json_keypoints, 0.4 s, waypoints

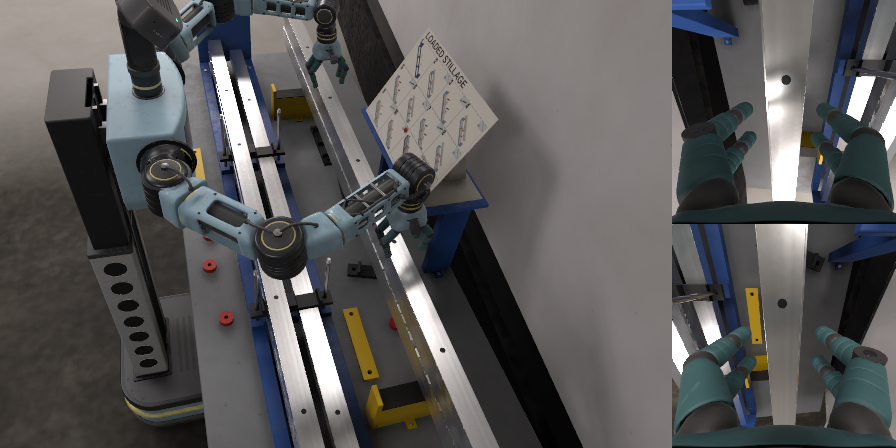R 565 -339 324, 8 1 -100, 100 1 8, 66, tips 19 -42 131, 19 40 131, -19 41 131, -19 -41 131. L 558 346 321, 8 0 -100, -100 -1 -8, 66, tips 18 42 131, 19 -40 131, -19 -40 131, -19 40 131. Base. Camera 136 -1065 1265, 23 64 -74, 96 -25 8
{"right": {"points": [555.1, -339.7, 443.7, 522.6, -339.2, 320.5, 607.9, -338.2, 327.7], "thumb": [18.6, -41.6, 131.2], "index": [18.6, 40.2, 131.0], "middle": [-18.6, 40.5, 131.3], "ring": [-18.6, -40.7, 131.3]}, "left": {"points": [548.9, 346.8, 440.9, 515.6, 345.8, 318.0, 601.0, 346.7, 324.7], "thumb": [18.5, 41.5, 131.2], "index": [18.6, -40.3, 131.3], "middle": [-18.6, -40.3, 131.1], "ring": [-18.6, 39.9, 131.1]}, "base": [0.0, 0.0, 0.000]}

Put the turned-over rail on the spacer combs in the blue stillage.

{"right": {"points": [569.1, -360.8, 444.5, 524.7, -361.7, 324.4, 614.3, -360.7, 324.7], "thumb": [18.6, -43.0, 131.1], "index": [18.6, 42.7, 130.9], "middle": [-18.6, 43.2, 131.2], "ring": [-18.6, -42.9, 131.3]}, "left": {"points": [561.8, 368.2, 442.3, 517.4, 368.0, 322.2, 606.9, 369.0, 322.5], "thumb": [18.5, 42.7, 131.2], "index": [18.6, -43.1, 131.2], "middle": [-18.6, -43.4, 131.0], "ring": [-18.6, 42.7, 131.0]}}
